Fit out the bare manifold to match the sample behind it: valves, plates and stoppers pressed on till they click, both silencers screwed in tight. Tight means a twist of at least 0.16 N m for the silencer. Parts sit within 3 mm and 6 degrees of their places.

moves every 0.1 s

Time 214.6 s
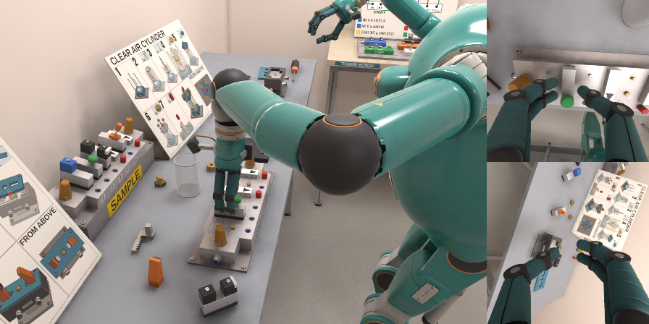C532 R559587595425564483441424473026t500478645i512521647m488521647e663593595 L494625424498600496521504598029t500524645i512478646m488477646e528560360

L500492500i500499500
hold
L500499500
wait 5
L499501501
hold
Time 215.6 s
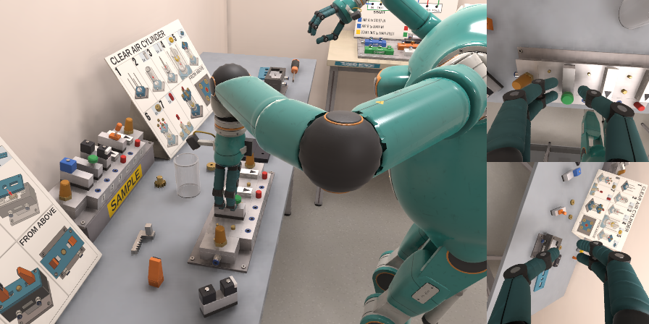C532 R559587595425564483441424473026t500478645i512521647m488521647e663593595 L494624424498600496521504598030t500524645i512477646m488477646e528559360

L500500500
hold
L500498500t500505500i500495500m500495500
L500491501t500513500i500487500m500487500
L500482502502500500500t500521500i500479500m500479500
L502474509506501500500t500519500i500481500m500481500
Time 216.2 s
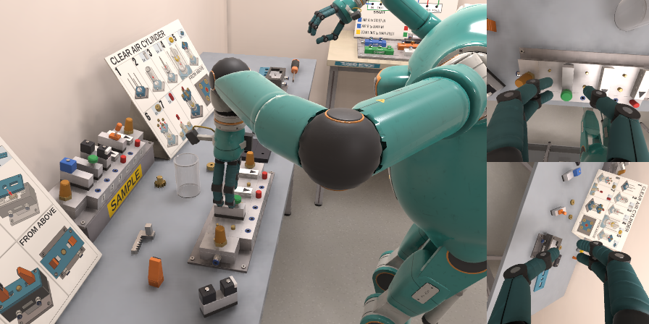C532 R559587595425564483441424473026t500478645i512521647m488521647e663593595 L494620425498600497521503598053t500536645i512466647m488466647e528558359

L504471517510503501500i500487500m500487500e505484497
L505476525513505502500e505488496
L505483530516505503500
L506491533517505502500
L506493534517506503500
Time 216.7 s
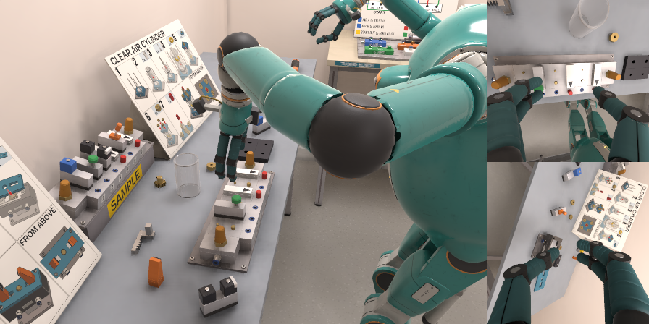C532 R559587595425564483441424473026t500478645i512521647m488521647e663593595 L496609439495597522529480594078t500548645i512453647m488453647e530553358

L507495536517506504500
L507497538517506505500
L507499540516506506500
L508501542516506506500
L508501546516506507500
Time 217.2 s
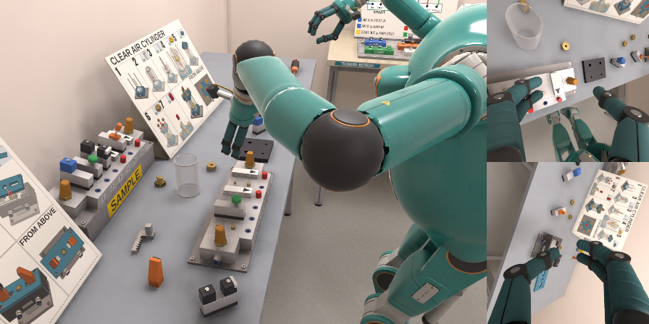C532 R559587595425564483441424473026t500478645i512521647m488521647e663593595 L500607461491586551542457580078t500548645i512453647m488453647e528560360

L508502548515506508500
L509503549514506509500
L509504550512506509500
L509505550510506509500
L509505550509505510500
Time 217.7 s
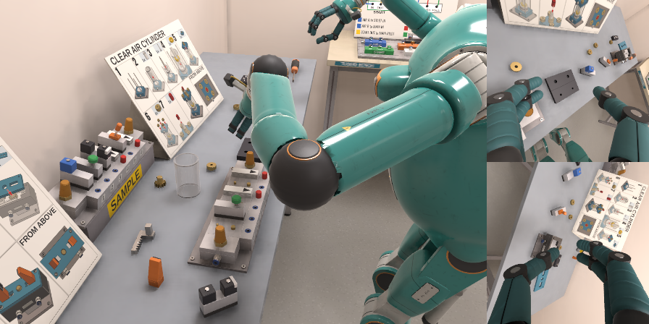C532 R559587595425564483441424473026t500478645i512521647m488521647e663593595 L505608488486569571558448563078t500548645i512453647m488453647e519576373

L509505550507504510500e486529540
L509505551506504510500e487526544
L509506551504503510500
L509507550502503510500
L509506550500503510500
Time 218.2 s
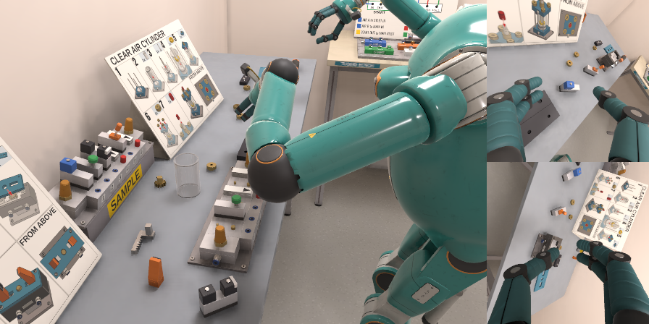C532 R559587595425564483441424473026t500478645i512521647m488521647e663593595 L509611516479559578571455553078t500548645i512453647m488453647e513591397

L509507550499503510500
L509507551497502510500
L509507551495502510500
L510507551493502510500
L510507550492502509500
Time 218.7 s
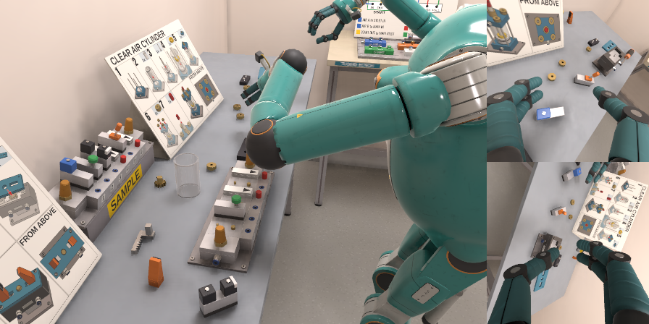C532 R559587595425564483441424473026t500478645i512521647m488521647e663593595 L514615544472560575581473552078t500548645i512453647m488453647e513593428

L509507549491502509500
L508507546490502509500
L507506540490501507500
L506505533491501506500
L505503525493501505500
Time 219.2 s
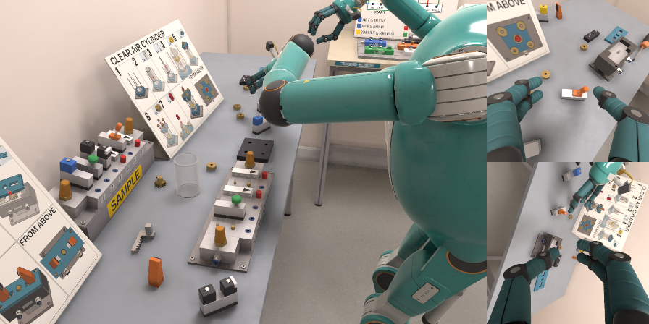C532 R559587595425564483441424473026t500478645i512521647m488521647e663593595 L518619567465568564585494552078t500548645i512453647m488453647e521585456

L503502517495500503500
L501501509
L501501503499500500500
hold
L500500501
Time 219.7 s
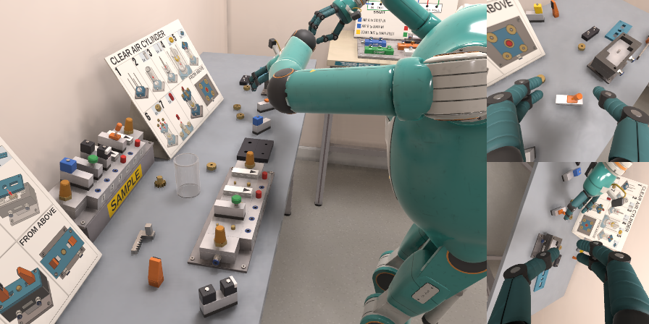C532 R559587595425564483441424473026t500478645i512521647m488521647e663593595 L519620571463570561585499552078t500548645i512453647m488453647e524583463

hold
hold
hold
L502508500
L503517501
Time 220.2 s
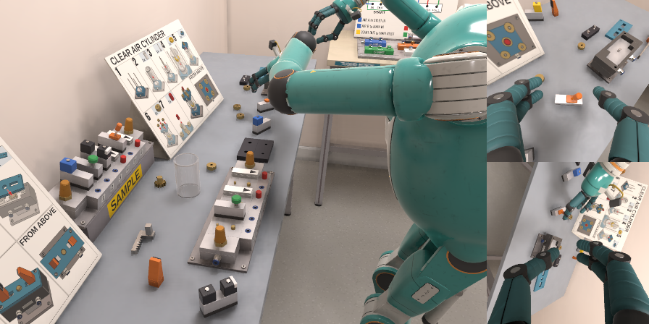C532 R559587595425564483441424473026t500478645i512521647m488521647e663593595 L520622572463570561585499552078t500548645i512453647m488453647e525583463

L503524502
L502527501500499501500
L502529500
L501525501
L500519500
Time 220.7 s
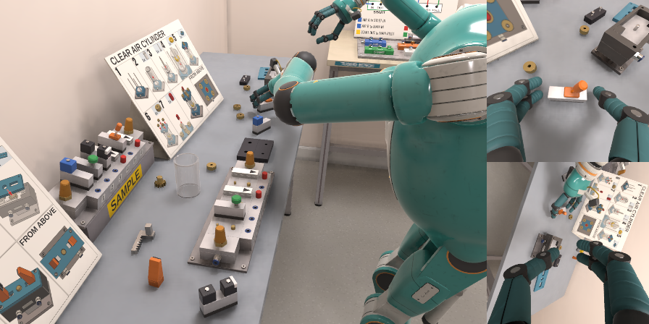C532 R559587595425564483441424473026t500478645i512521647m488521647e663593595 L520636572462570561585500553078t500548645i512453647m488453647e528590464

L500512500
L500506500
L500503500
hold
hold
hold
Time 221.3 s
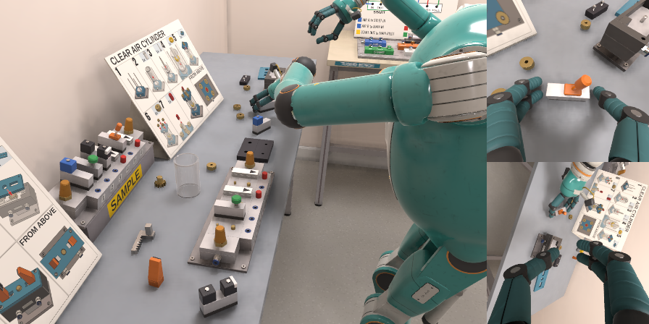C532 R559587595425564483441424473026t500478645i512521647m488521647e663593595 L520638572462570561585500553078t500548645i512453647m488453647e529592463

L501501499499501500500t500494500i500505500m500505500
L501503498
L500503499500501500500i500505500m500505500
Lt500495500i500505500m500505500
Lt500495500i500505500m500505500
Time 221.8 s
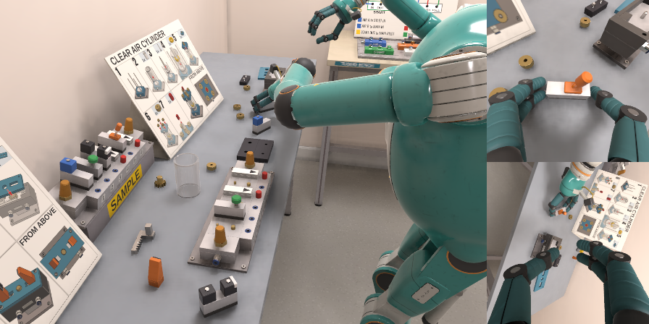C532 R559587595425564483441424473026t500478645i512521647m488521647e663593595 L520639572463570561586500552065t500541645i512460647m488458647e528592463

Lt500495500i500505500m500505500
Lt500500501i500505500m500505500
Lt500501500i500501500m500505500
Lm500505500
Lm500505500
Lm500505500
Lm500505500
Lt500495500i500504500m500504500
Lt500484497i500512498m500511498
Lt500474494i500519496m500519496
Lt500474493i500521495m500521495
Lt500473493i500522495m500523495
hold
L500499500i500522495
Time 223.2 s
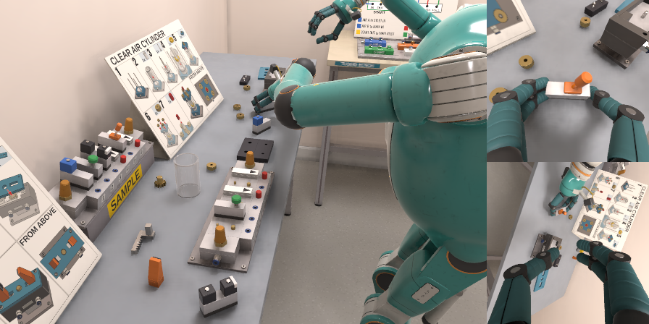C532 R559587595425564483441424473026t500478645i512521647m488521647e663593595 L520639572463570561586500552056t500537645i512464646m488464646e528592463

L500490499
L499479498
L497468491501502500500
L496465481502504500500
L494466469502506499500
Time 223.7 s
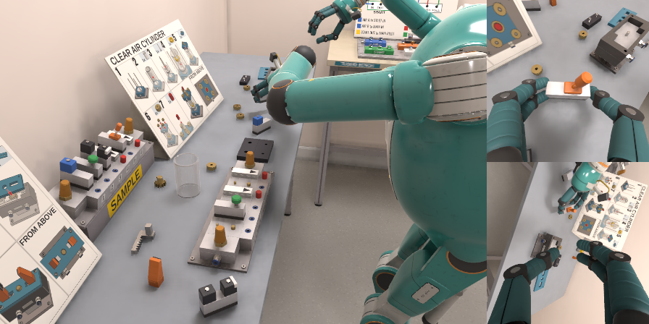C532 R559587595425564483441424473026t500478645i512521647m488521647e663593595 L520627568465569563587499549056t500537645i512464646m488464646e523587458

L492471459502507499500
L490477452502509500500
L490483449502510500500
L491487449502510499500
L491489449502509499500
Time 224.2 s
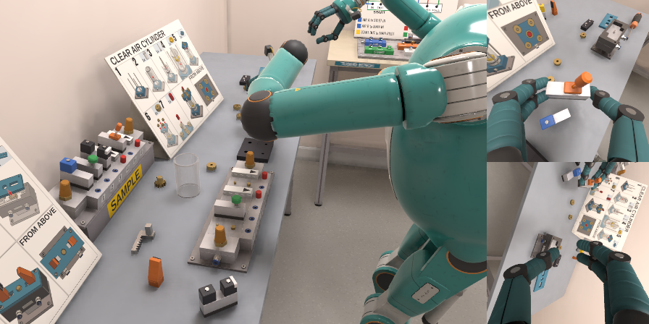C532 R559587595425564483441424473026t500478645i512521647m488521647e663593595 L515615543476567570594497535056t500537645i512464646m488464646e510582430

L490491448501509500500
L490493447501510500500
L490494447501510500500
L490496447500510501500
L490497447500509501500
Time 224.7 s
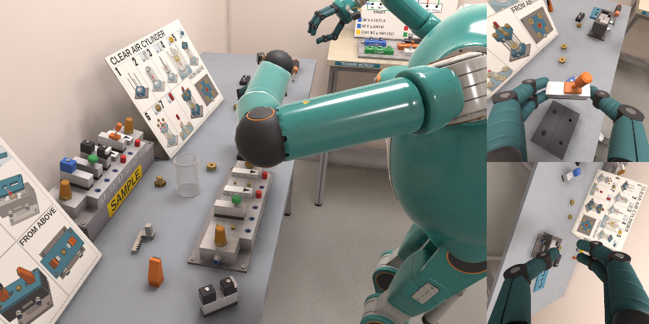C532 R559587595425564483441424473026t500478645i512521647m488521647e663593595 L511612515488566575598498518056t500537645i512464646m488464646e509575397

L490498447500509500500
L490499447500509500500
L490500447500509501500
L490502447499509501500
L490503448498510501500
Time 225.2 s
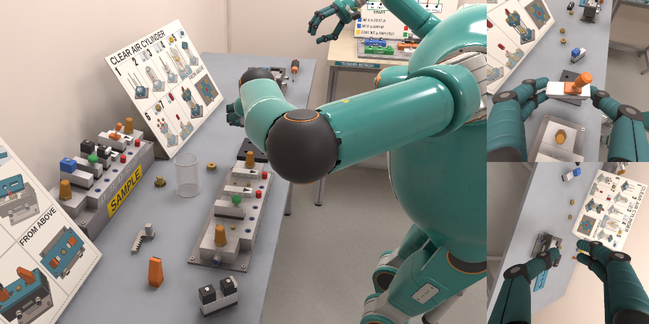C532 R559587595425564483441424473026t500478645i512521647m488521647e663593595 L506611486500566575600499502056t500537645i512464646m488464646e521563369

L489505448498510501500
L490507449498510501500
L491509451498509500500
L492512455498508500500
L494516464499507501500
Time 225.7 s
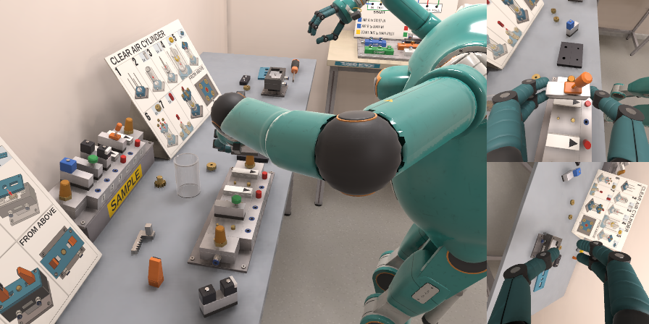C532 R559587595425564483441424473026t500478645i512521647m488521647e663593595 L501616459511568572599500485056t500537645i512464646m488464646e533557355

L496520473499506501500
L497520484e501503499
L499516494499501500500
L499509499
L500505499
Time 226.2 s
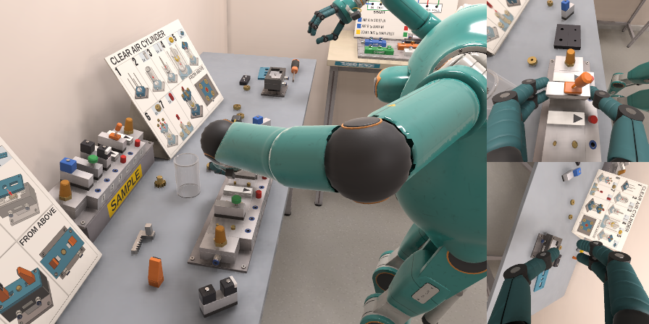C532 R559587595425564483441424473026t500478645i512521647m488521647e663593595 L500624451514569571598500480056t500537645i512464646m488464646e534558354

hold
hold
hold
L501503500499501501500
L501506499499501502500
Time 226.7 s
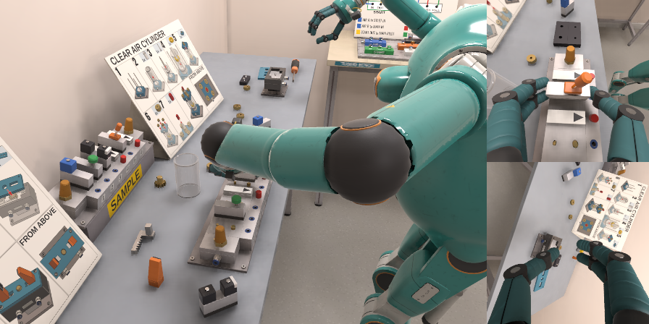C532 R559587595425564483441424473026t500478645i512521647m488521647e663593595 L500626451514570570598501479056t500537645i512464646m488464646e534559354

L501506499
L500505499
hold
L500501500
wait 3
L500499501
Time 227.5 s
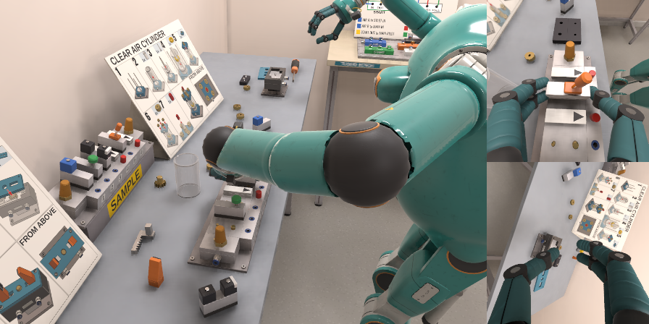C532 R559587595425564483441424473026t500478645i512521647m488521647e663593595 L500628450514570570598502479056t500537645i512464646m488464646e534560354

L500498501
hold
hold
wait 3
L499500501
hold
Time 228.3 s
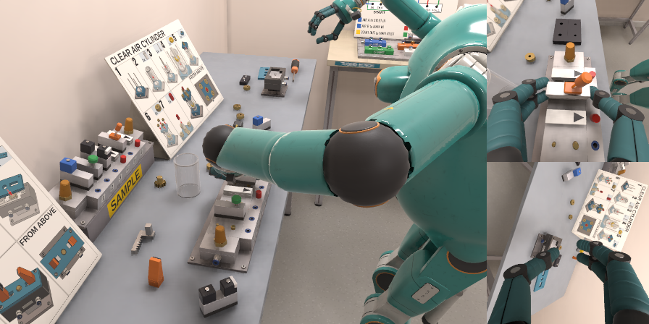C532 R559587595425564483441424473026t500478645i512521647m488521647e663593595 L500627451513570570598502479056t500537645i512464646m488464646e534560354

L500501501
L500502500
L500502500
L500502500
L500503500
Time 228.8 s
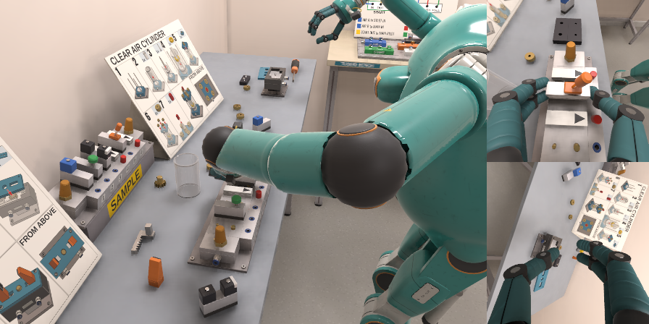C532 R559587595425564483441424473026t500478645i512521647m488521647e663593595 L500628451514570570598502479056t500537645i512464646m488464646e534560354

L500505500
L500507500
L500508500500500500500
L500510499
L500511499
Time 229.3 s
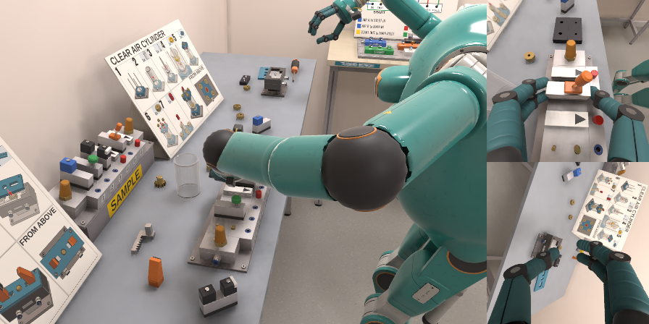C532 R560587595425564483441424473026t500478645i512521647m488521647e663593595 L500629451513570571598503479056t500537645i512464646m488465646e534561354

L500513499
L500514499
L500514499
L501515499
L501515499
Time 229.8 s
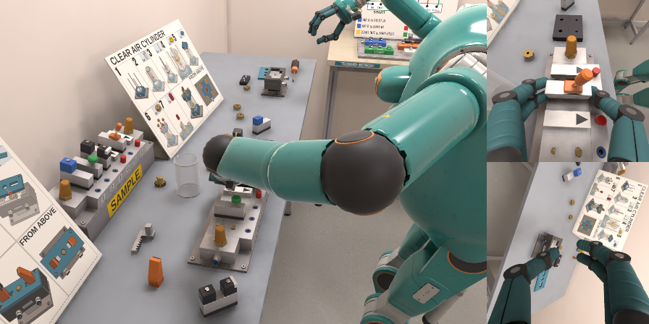C532 R560587595425564483441424473026t500478645i512521647m488521647e663593595 L500632451513569571598503479056t500538645i512465646m488465646e533563354

L501512499
L501511499
L501509499
L501507499
L501505499
L501502499
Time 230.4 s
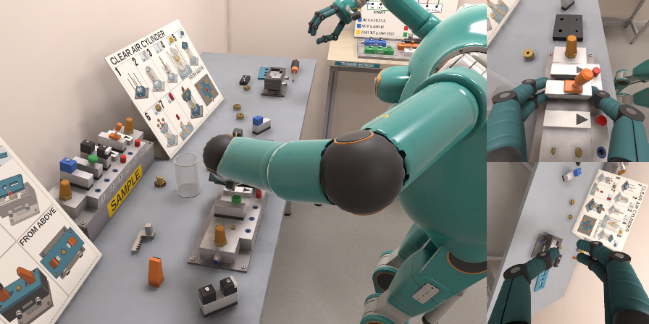C532 R560587595425564483441424473026t500478645i512521647m488521647e663593595 L500631451513569571598503479056t500538645i512465646m488465646e533563354

L501500500
L501498500
L501496500
L501496500
hold
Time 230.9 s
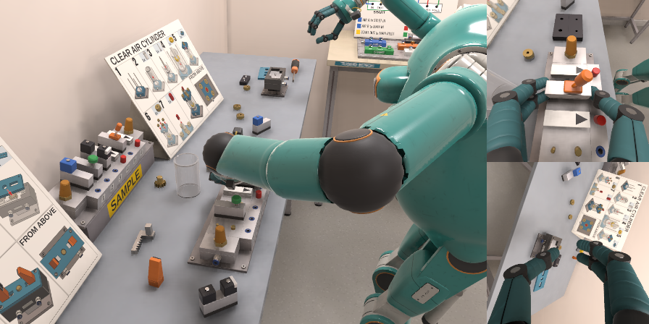C532 R559587595425564483441424473026t500478645i512521647m488521647e663593595 L500631451513570570598502479056t500537645i512464646m488465646e533562354

L501496500
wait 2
L500498500t500486497i500511498m500511498
L500500501t500501500i500501500m500501500
L500500500500499500500t500501500i500499500m500499500
L501498500t500502500i500497500m500497500
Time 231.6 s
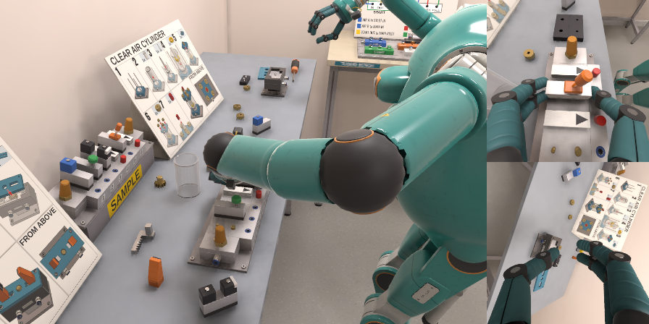C532 R559587595425564483441424473026t500478645i512521647m488521647e663593595 L500631451512570570598503480060t500540645i512463646m488463646e534562354

L501491502t500503500i500496500m500496500
L502482505500499499500t500507500i500492500m500492500
L504476516500494499500t500508500i500492500m500491500
L506474528499490499500
L507479537498488499500m500497500e487491513
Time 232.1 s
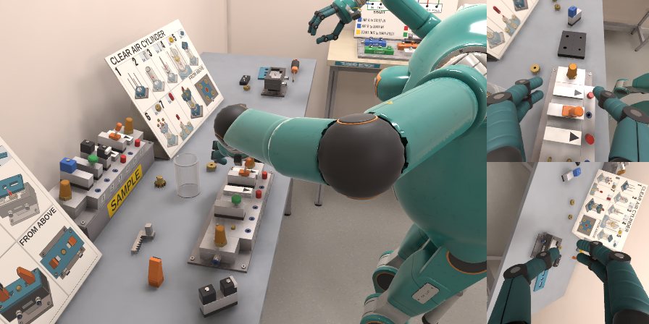C532 R559587595425564483441424473026t500478645i512521647m488521647e663593595 L501620460506571570600501490077t500548645i512454646m488454646e533558355

L508485542499486498500t500501500e482495518
L509488543499485498500
L509491542499485497500
L509493543499485497500e475509532
L510495547498483498500
